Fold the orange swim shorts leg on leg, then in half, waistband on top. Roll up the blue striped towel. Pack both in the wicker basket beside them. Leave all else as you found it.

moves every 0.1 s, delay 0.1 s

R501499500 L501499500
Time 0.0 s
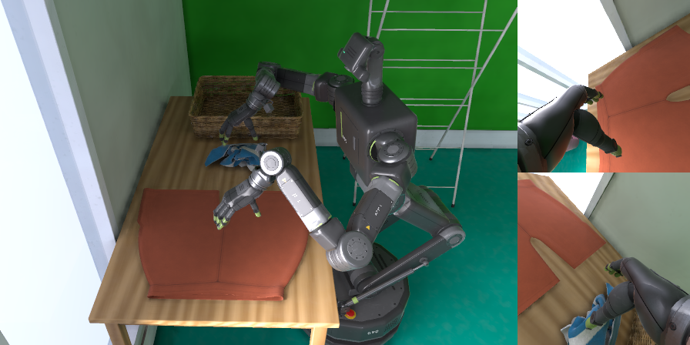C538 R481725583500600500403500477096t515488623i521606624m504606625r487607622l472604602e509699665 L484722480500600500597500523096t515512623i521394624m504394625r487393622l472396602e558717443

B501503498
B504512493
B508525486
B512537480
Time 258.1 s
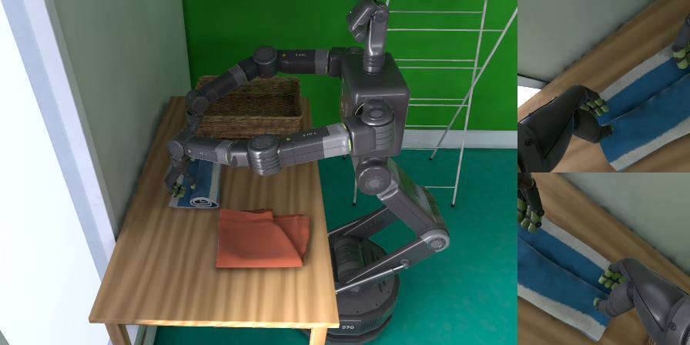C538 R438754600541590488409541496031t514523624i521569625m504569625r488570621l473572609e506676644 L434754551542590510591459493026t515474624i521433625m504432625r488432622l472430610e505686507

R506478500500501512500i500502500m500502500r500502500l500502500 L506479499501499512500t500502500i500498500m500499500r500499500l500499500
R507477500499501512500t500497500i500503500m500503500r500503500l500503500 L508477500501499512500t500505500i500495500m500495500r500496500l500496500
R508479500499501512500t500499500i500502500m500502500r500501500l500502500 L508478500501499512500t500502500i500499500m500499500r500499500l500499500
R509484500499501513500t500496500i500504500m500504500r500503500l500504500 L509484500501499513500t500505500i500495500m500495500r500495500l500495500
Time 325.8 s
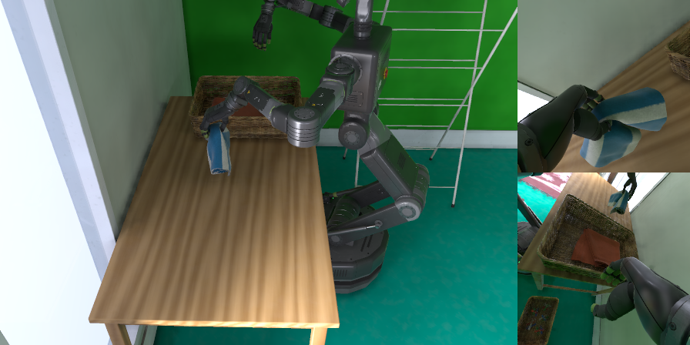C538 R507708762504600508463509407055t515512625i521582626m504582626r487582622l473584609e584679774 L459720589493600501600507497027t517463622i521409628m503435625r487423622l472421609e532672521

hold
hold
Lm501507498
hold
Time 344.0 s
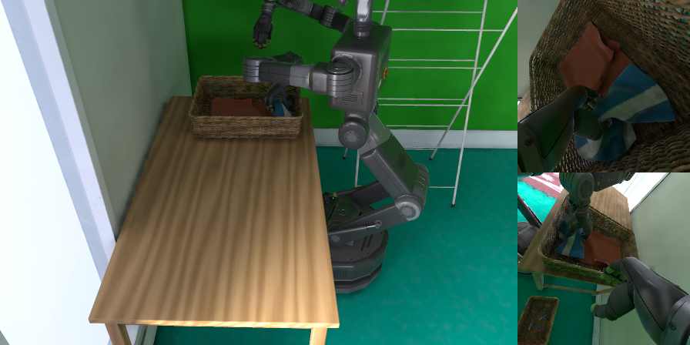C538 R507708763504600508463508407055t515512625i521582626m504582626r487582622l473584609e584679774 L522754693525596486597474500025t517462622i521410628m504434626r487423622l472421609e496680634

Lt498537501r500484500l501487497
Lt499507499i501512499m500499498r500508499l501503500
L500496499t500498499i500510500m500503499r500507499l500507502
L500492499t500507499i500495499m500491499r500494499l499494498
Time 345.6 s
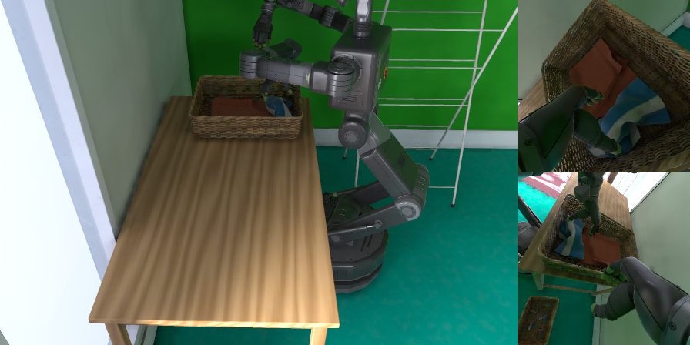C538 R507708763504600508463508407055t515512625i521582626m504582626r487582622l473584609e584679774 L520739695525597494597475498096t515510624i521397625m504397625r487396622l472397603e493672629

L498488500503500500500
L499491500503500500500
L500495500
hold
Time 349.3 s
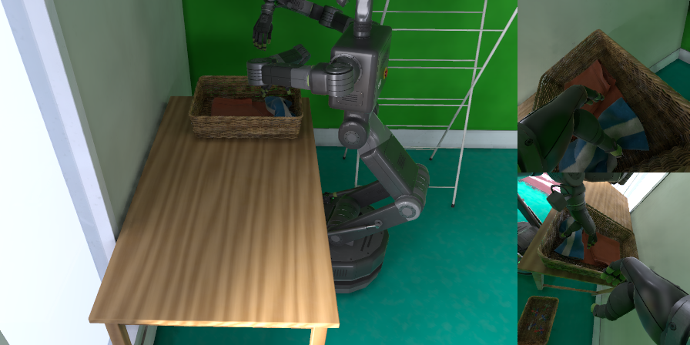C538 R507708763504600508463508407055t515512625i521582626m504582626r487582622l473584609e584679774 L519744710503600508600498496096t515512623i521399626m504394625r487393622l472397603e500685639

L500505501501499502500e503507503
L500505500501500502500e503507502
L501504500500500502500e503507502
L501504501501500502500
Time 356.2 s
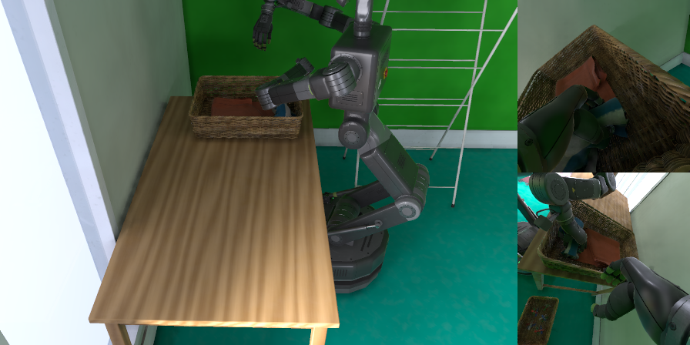C538 R507708763504600508463508407055t515512625i521582626m504582626r487582622l473584609e584679774 L520757713496599510600505497031t515476625i521431626m503431626r488431621l472429609e509710638

L501493501500500497500i500502500r500501500
L501493501500500497500t500497500m501502500r500500501l500501500
L501494502500501497500t500497499r500501500
L502495503499501496500t500496499m500502499
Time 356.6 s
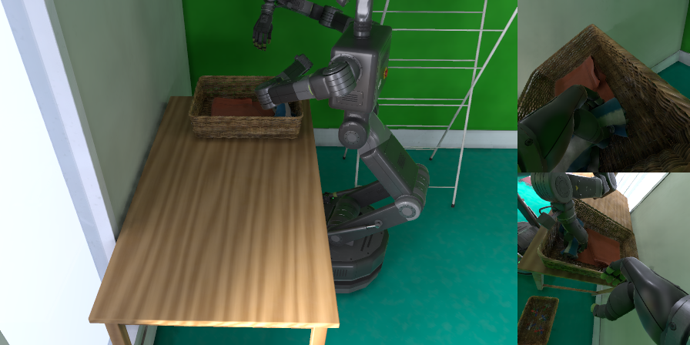C538 R507708763504600508463508407055t515512625i521582626m504582626r487582622l473584609e584679774 L521755714500599510600500497030t515476625i521431626m505432626r488431622l472430609e509709638

L502496503499500496500i500502499
L502496504499500496500m499502499
L503498504500500497500t499496499i500502499
L503498504500500497500i500502500e500495505
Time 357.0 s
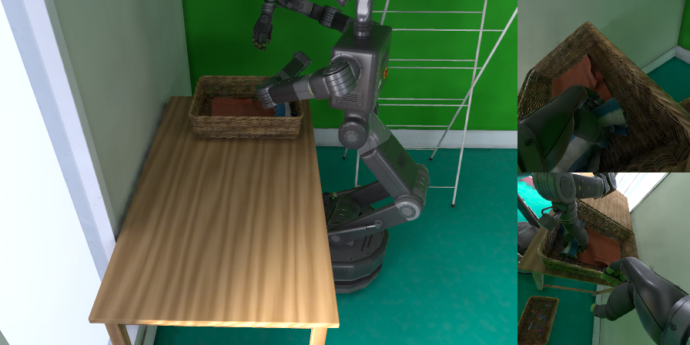C538 R507708763504600508463508407055t515512625i521582626m504582626r487582622l473584609e584679774 L522754716506599508600495496028t515475625i521432625m504432625r488432621l472430609e509709640

L503499504500501497500t499496499e499492506
L502498505e500492506
L502499504500500498500i500502500e502494506
L503499504500500498500e502495506
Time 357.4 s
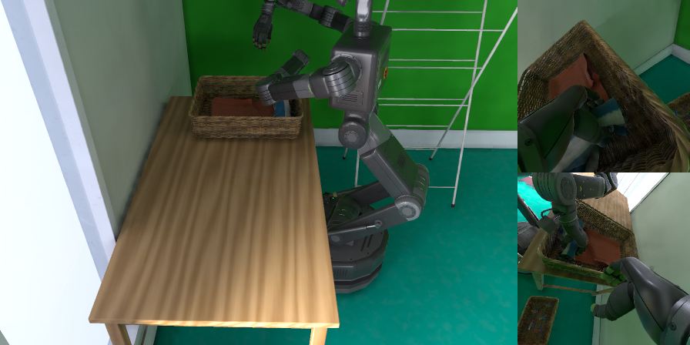C538 R507708763504600508463508407055t515512625i521582626m504582626r487582622l473584609e584679774 L523754718509599508600491496027t515475624i521432625m504432625r488432621l472430609e509706641

L503499504499500498500t500496500
L503499504m501502500
L502499504500500498500
L502500504t500495499
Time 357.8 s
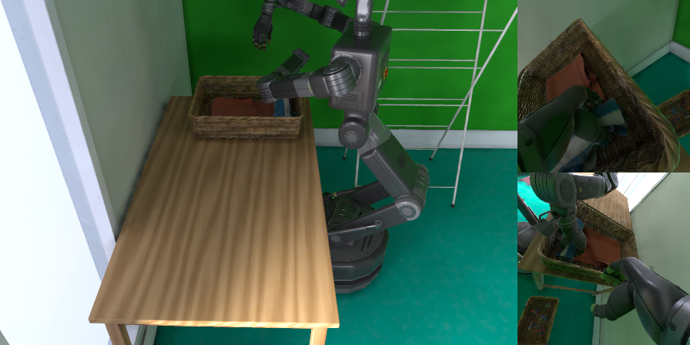C538 R507708763504600508463508407055t515512625i521582626m504582626r487582622l473584609e584679774 L524754720512599507599489496027t515474625i521433626m504432626r488432621l472430609e510705644

L503500504500500499500
L503500504500500499500i500502499
L503500504
L502500504500500499500m500501499
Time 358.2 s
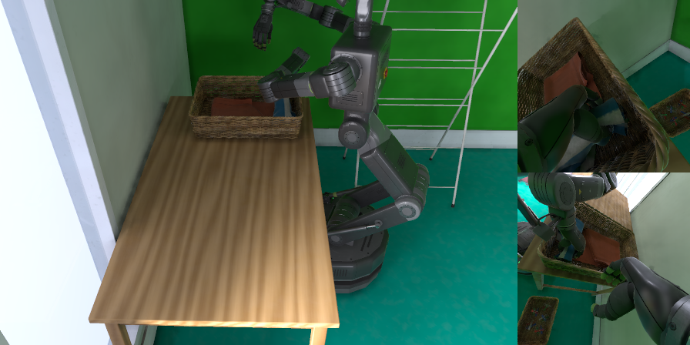C538 R507708763504600508463508407055t515512625i521582626m504582626r487582622l473584609e584679774 L525755722514599507599487496026t515474625i521433625m504433626r488432621l472430609e512705645

hold
hold
hold
L501500498500501500500t500496499m499502499
L501502498i500502500
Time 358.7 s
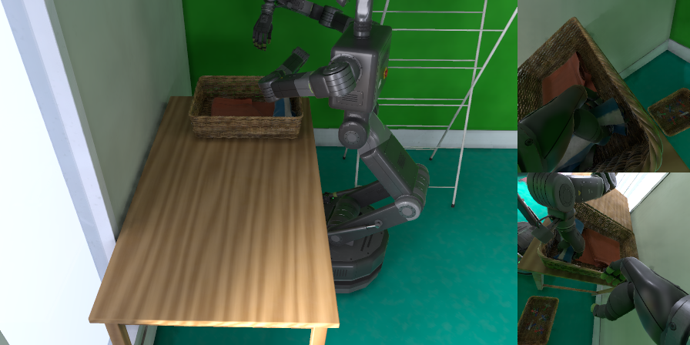C538 R507708763504600508463508407055t515512625i521582626m504582626r487582622l473584609e584679774 L525755724514599507599486496026t515473625i521433625m504432625r488432621l472430609e512705646

L501504499
L500503499t500500499i500499500m500499500r500497500l500497500
Lt500501499i500498500m500498500
Lt500501499i500498500m500497500
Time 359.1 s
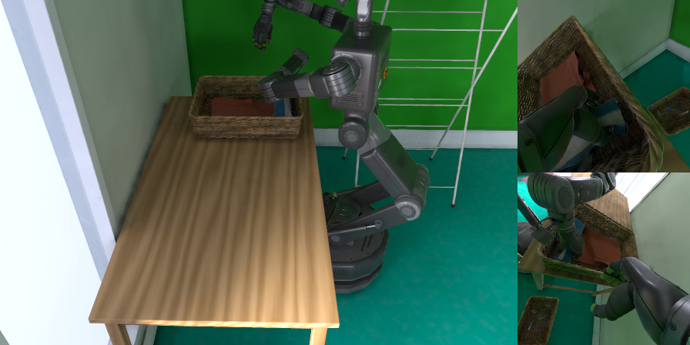C538 R507708763504600508463508407055t515512625i521582626m504582626r487582622l473584609e584679774 L525756723514599507599486495026t515474624i521432625m503432625r488432621l472430609e513706646

Lt500500499i500498500m501498500
Lt500502500i500497500m501497500r500498500l500497500
Lt500504500i500495500m500496500r500496500l500496500
Lt500505500m500497500
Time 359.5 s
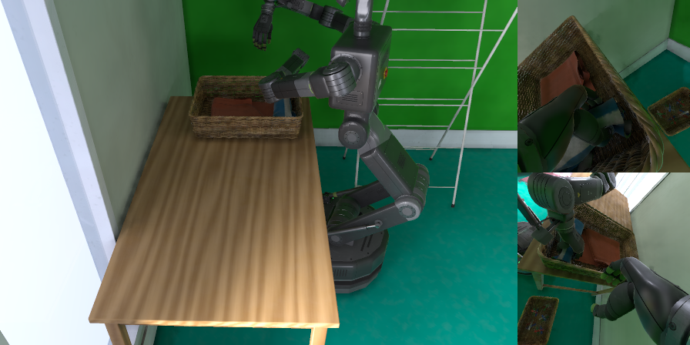C538 R507708763504600508463508407055t515512625i521582626m504582626r487582622l473584609e584679774 L525756723514599507599486495033t515476623i521429625m504428625r488428621l472427610e513706646

Lt500504500i500498500
Lt500504501i500498500m500498500r500497500l500497500
Lt500503501i500497500m500497500r500497500l500496500
hold
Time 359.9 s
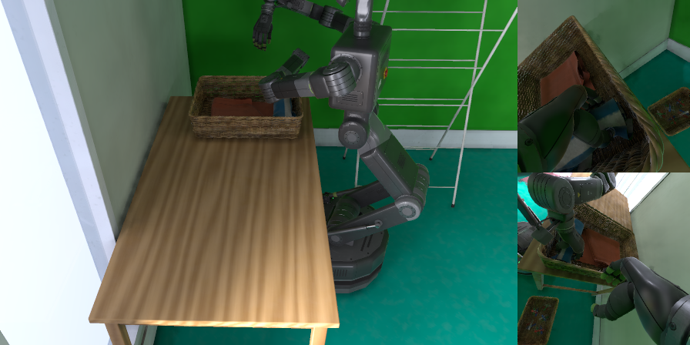C538 R507708763504600508463508407055t515512625i521582626m504582626r487582622l473584609e584679774 L525756723514599507599486495041t515481624i521425626m504425625r488425621l472423610e513706646

Li500499500
Lt500502500i500498500m500498500r500498500l500498500
Lt500504500i500497500m500496500r500496500l500496500
L501498499i500497500
hold
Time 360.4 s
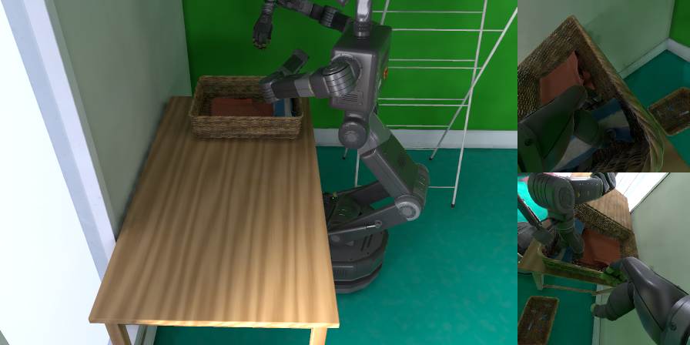C538 R507708763504600508463508407055t515512625i521582626m504582626r487582622l473584609e584679774 L525756723514599507599486495050t515486625i521421626m504421625r488420621l472418610e513706646

Lt500502500i500498500m500498500r500498500l500499500
Lt500504500i500496500m500496500r500496500l500497500
hold
Lm500498500
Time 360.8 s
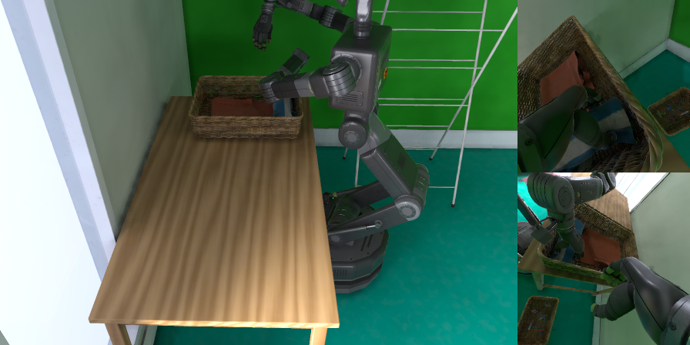C538 R507708763504600508463508407055t515512625i521582626m504582626r487582622l473584609e584679774 L525756723514599507599486495059t514490625i521417626m504416625r488416621l472414610e513706646

Lt501502500i500498500m500498500r500498500l500498500
L500498499t501503500i500496500m500496500r500496500l501499500
Ll501498499
Lt500502500m500498500l500498499
Lt500503500i500498500m500498500r500497500l500496499
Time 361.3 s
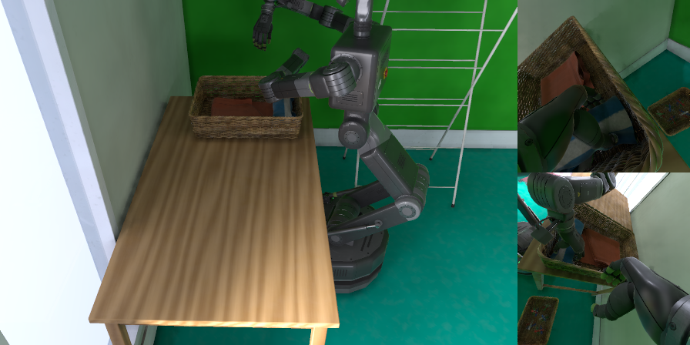C538 R507708763504600508463508407055t515512625i521582626m504582626r487582622l473584609e584679774 L525756724514599507599486495066t515493625i521412626m504412625r488412621l473411609e513706646

Lt500504500i500497500m500497500r500496500
Li500497500m500497500r500497500
Ll500499500
L500498498t500502500i500498500m500498500r500498500l500498499
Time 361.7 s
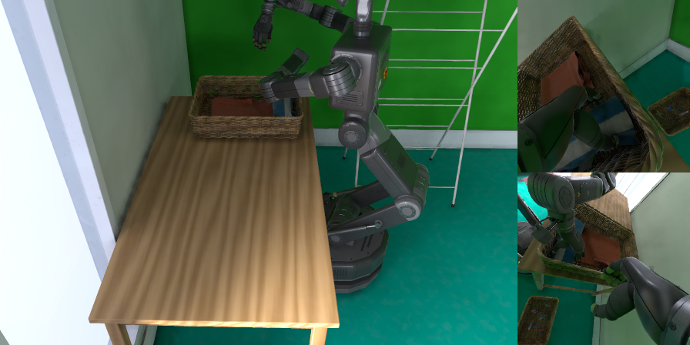C538 R507708763504600508463508407055t515512625i521582626m504582626r487582622l473584609e584679774 L525756724514599507599486495072t515497625i521410626m504410625r488408622l473408608e513706646

L500494498500500499500t500502500m500498500
L500489499t500503500i500497500m500497500r500497500l500497499
L499486499500500499500e495486503
L498484498500500499500t500503500i500497500m500497500r500497500l499495498e492480503
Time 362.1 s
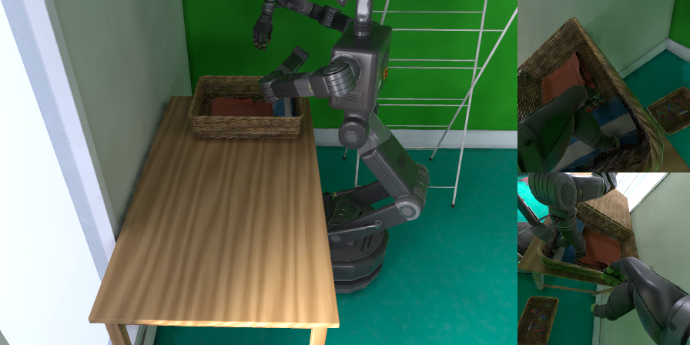C538 R507708763504600508463508407055t515512625i521582626m504582626r487582622l473584609e584679774 L525753723515599506599485495079t515500625i521406626m504406625r487405622l473407608e512705646

L497482497500500498500e491481501
L498481497t500503500i500497500m500497500r500497500l500497499e492482501
L497480496500500498500l500498499e491479501
L497479495500500498500t500503500i500497500m500497500r500498500l500498499e490476499
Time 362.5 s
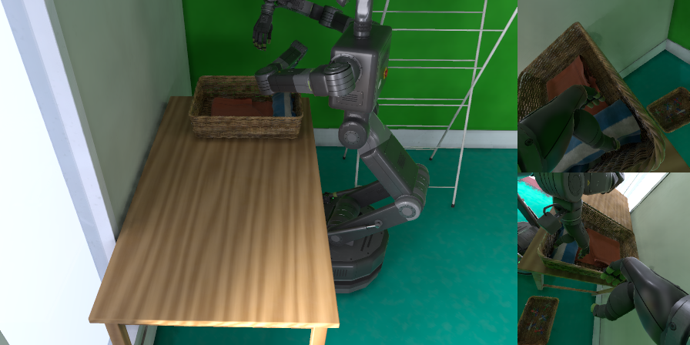C538 R507708763504600508463508407055t515512625i521582626m504582626r487582622l473584609e584679774 L524746723517598507598483495086t515504625i521403626m504403625r487402622l472402606e508698646

L496478493500501497500e489475497
L495477491500501497500t500502500i500498500m500497500r500498500l500498499e489475495
L493477488500500497500e489480492
L493476486500500497500t500502500i500499500m500498500r500498500l500498499e488479489
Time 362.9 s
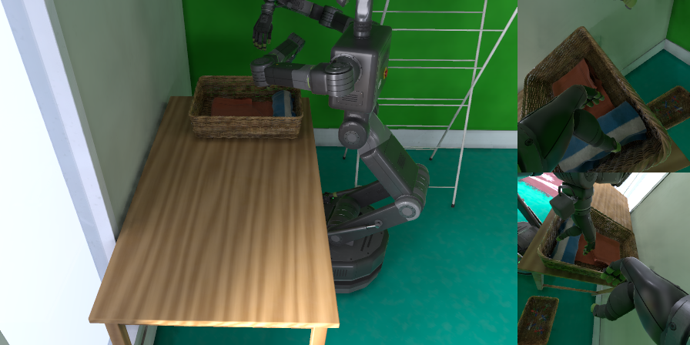C538 R507708763504600508463508407055t515512625i521582626m504582626r487582622l473584609e584679774 L522739721521598506598480495091t515506625i521400626m504401625r487401622l472401605e504687644

L493476484499500497500t500501500e487476487
L493477483499500497500t500501500i499499500m500499500r500498500e488473487
L493479483e489473485
L493480483500501498500t500501500i500499500m500498500r500498500l500499500e490474484
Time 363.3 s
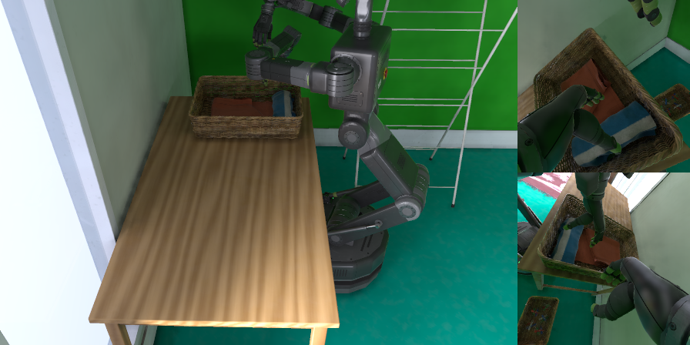C538 R507708763504600508463508407055t515512625i521582626m504582626r487582622l473584609e584679774 L519728714525597506597475495094t515508624i521398625m504399625r487398622l472399604e498678639

L493481483500501498500e491481484
L492481482500500497500t500501500i500499500l500499499e491488483
L493482482t500501500
L493484481500500498500i500499500m500499500r500499500
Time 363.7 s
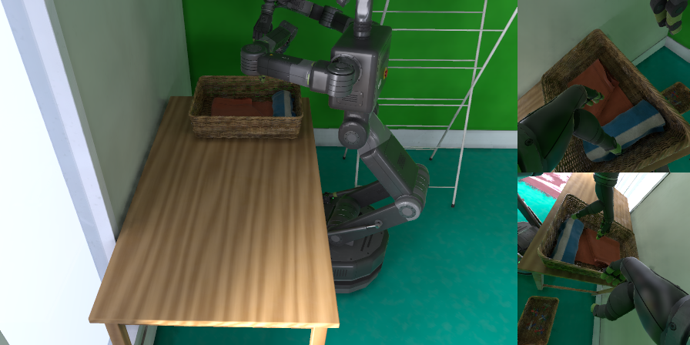C538 R507708763504600508463508407055t515512625i521582626m504582626r487582622l473584609e584679774 L516721707528596506596472495096t515509624i521398625m504397625r487397622l473400605e494669632

L493485481
L493486482500500499500t500501500l499496498
L494488483500500499500i500499500
L494489483
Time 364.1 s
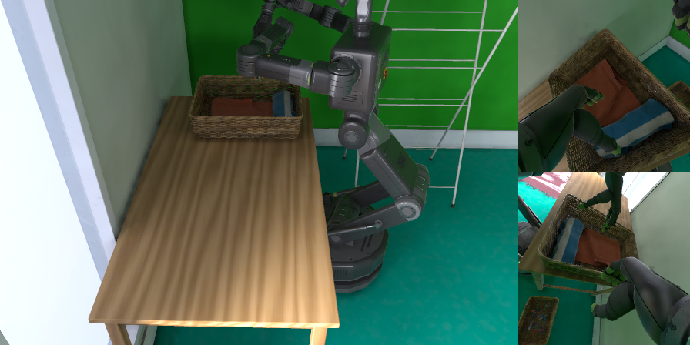C538 R507708763504600508463508407055t515512625i521582626m504582626r487582622l473584609e584679774 L513715700530595506595471494096t515510624i521397625m504396625r487396622l473399604e491667624

L495490484500501499500e497487486
L495491485r500499500e498481486
L496493487500500499500e498486487
L497494488
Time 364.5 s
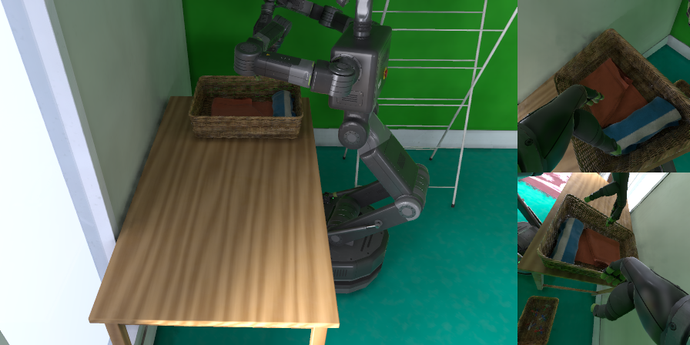C538 R507708763504600508463508407055t515512625i521582626m504582626r487582622l473584609e584679774 L511712694531595506595469494096t515510624i521398625m504396625r487395622l472397603e489662617

hold
L500498497
hold
hold
R501498499t500499500i500501500r500501500l500501500 L500498494
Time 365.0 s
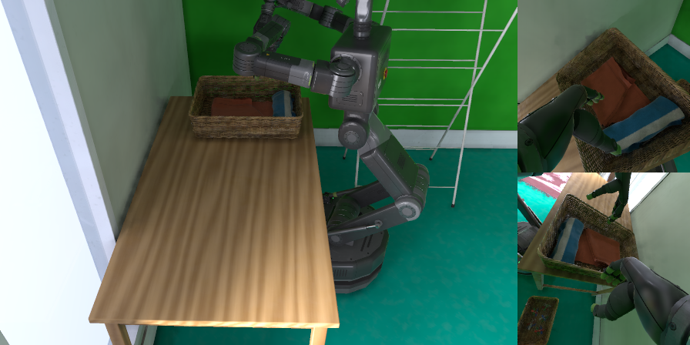C538 R507708763504600508463508407055t515512625i521582626m504582626r487582622l473584609e584679774 L510711692531595506595469494096t515510624i521398625m504396625r487395622l472397603e488661614

R502497499t500498500i500502500m500502500r500502500l500502500 L499497489500500501500
R502496500 L499495485
R503496500t500498500i500502500m500502500r500502500l500502500 L499495483500500501500i500498499m500499500
R503496501t500497500i500502500m500502500r500502500l500500501 L499495481500500502500
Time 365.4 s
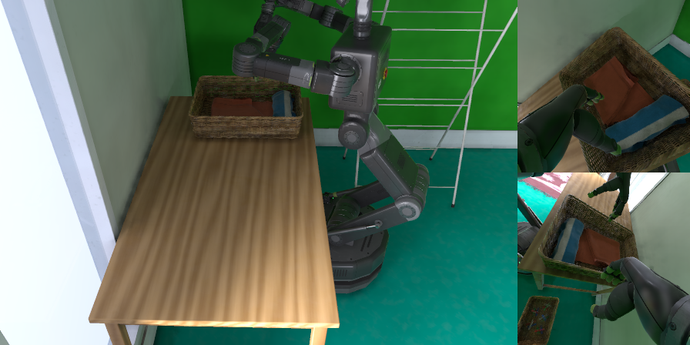C538 R508708763504600508463508407058t515510625i521583626m504584626r487584622l473586609e584679774 L510710688531595506595470494096t515510624i521398625m504396625r487395622l472397603e488661611

R503496501i500502500m500502500r500502500l500502500 L499495480
R503495501t500497500i500503500m500503500r500503500l500502500 L498494478500500502500
R503494501t500497500i500503500r500503500l500503499 L498493477t500501500
R503494501501501501500t500496500i500504500m501504500r500504500l500503499 L498493475500500502500
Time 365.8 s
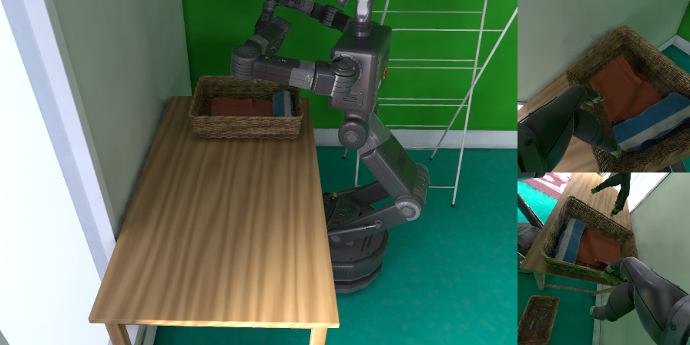C538 R509707764504600508463508407063t515508625i521586626m503586625r487586622l473589609e585679775 L509708681528596506596472494096t515510624i521400626m504396625r487395622l472397603e487660604

R504495501 L498493474
R504495501500500500500t500496500i500504500m500504500r500504500l500503499 L498493473499499502500
R504494502m500503500l500503499 L498493473499499502500m500499500r500499500l500499499e502491476
R503494502t500496500i500504500m500504500r500504500l499504499 L498493472500500502500e504487472
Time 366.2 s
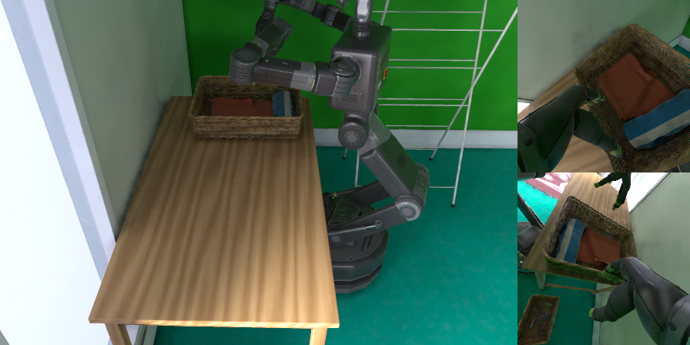C538 R510705765503600508462509408073t515503625i521591626m504591626r487591622l473592608e586678775 L507705669525597506597475495096t515511623i521400626m504395625r487395622l472397603e487659595

R504494502t500497500m500503500 L498492471500500502500e506485469
R504494501t500496500i500504500m500504500r500504500l500503499 L498492471500500502500e506490470
R504494502t500497500m500503500l500502499 L498492472500500502500t500501500i500495499e506495470
R504495502t500496500i500504500m500504500r500504500l500504498e503497501 L498493472500500503500e507497471
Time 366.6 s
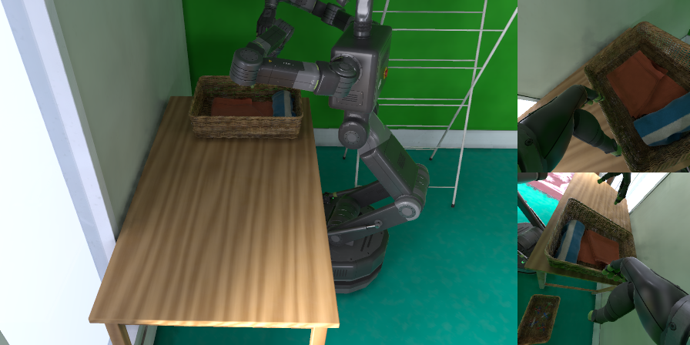C538 R512702766503600508463508408081t515499625i521595626m504595626r487596622l472596607e587677775 L506702658522597506597478495096t515511623i521400626m504395625r487394622l473399604e489653582

R504496502t500497500m500503500r500503500 L498493471
R504492502t500496500i500504500m500504500r500504500l500503499 L498491473500500502500
R504495501m500504500r500503500l500502499 L498494473499500502500i500499500
R503495501t500497500i500503500m500504500r500504500l500502499 L498494475499500502500
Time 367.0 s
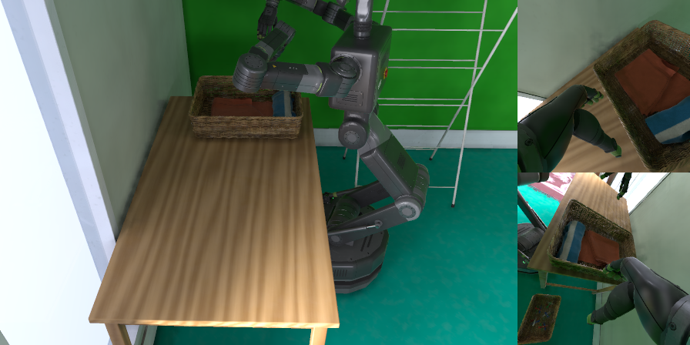C538 R513701767503600508462509408089t515495625i521599626m504599626r487599622l472600605e588676776 L505700648520598506598481495096t515512623i521395624m504395625r487394622l473399604e492653570

R503495501t500497499i500503499m500504499r500504500l500503499 L498494476500500502500
R503495502 L498494478500499502500
R503495501t500497499i500502499m500502500r500502500l500502499 L499494479
R503496501i500502499m500502500r500502500l499503498 L499494481500500501500
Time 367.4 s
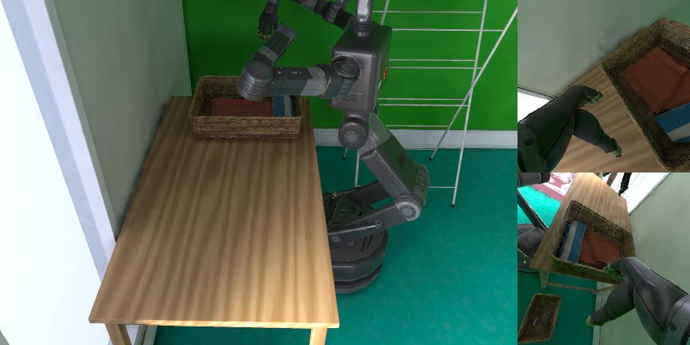C538 R514699768503600508463509408096t515491624i521603625m504604625r487604622l473601604e588675776 L504698637516598506599484496096t515512623i521395624m504395625r487394622l473399604e496654559

R503496501t501500500i499500500m500500501r501500500l499502499 L500495483500500501500m500499500r500499500l499496498
R503497501t501498500i500502500m500502500r500502500l499502499 L500496486500500502500
R503497500 L500497488
R502498500i500501500l500502499 L500498492
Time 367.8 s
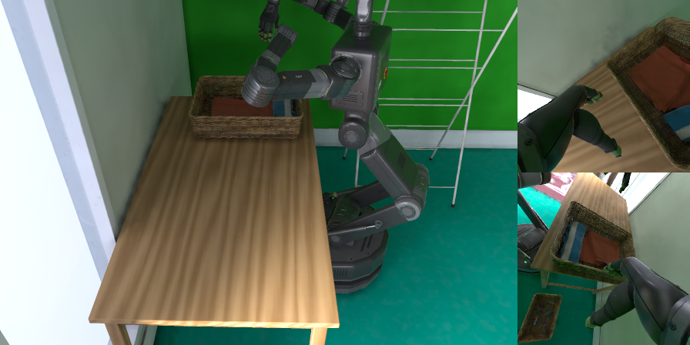C538 R515698769503600508463509408096t515488623i521605624m504605625r487606622l472603603e589675776 L503696631514599506599486496096t515512623i521395624m504394626r487393622l472396603e500655552

hold
hold
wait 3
R500498498
hold
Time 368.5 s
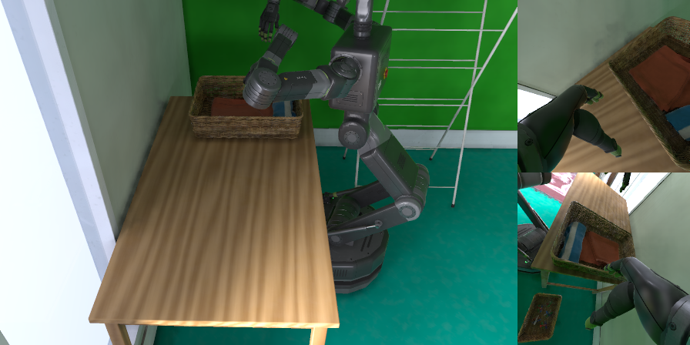C538 R515698769503600508463509408096t516488623i521606624m504606625r487607622l472604602e589675776 L503696630514599506599486496096t515512623i521395624m504394626r487393622l472396602e501656550

hold
hold
hold
hold
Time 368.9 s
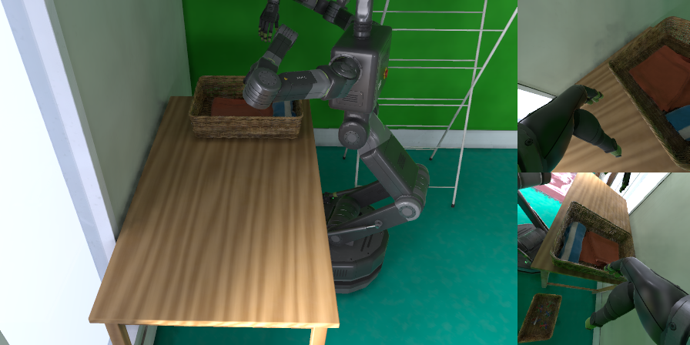C538 R515698769503600508463509408096t515488623i521606624m504606625r487607622l472604602e589675776 L503696630514599506599486496096t515512623i521395624m504394626r487393622l472396602e501656550

hold
hold
hold
hold
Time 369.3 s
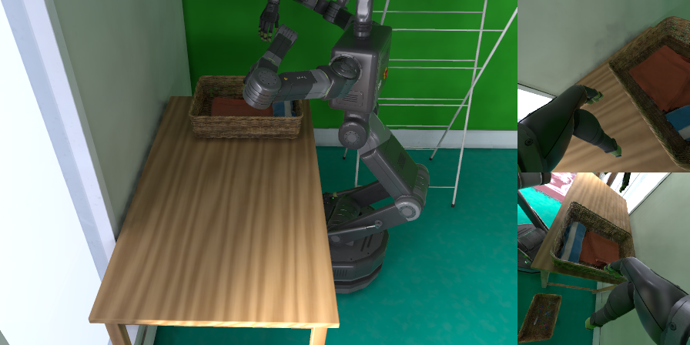C538 R515698769503600508463509408096t515488623i521606624m504606625r487607622l472604602e589675776 L503696630514599506599486496096t515512623i521395624m504394626r487393622l472396602e501656550

done
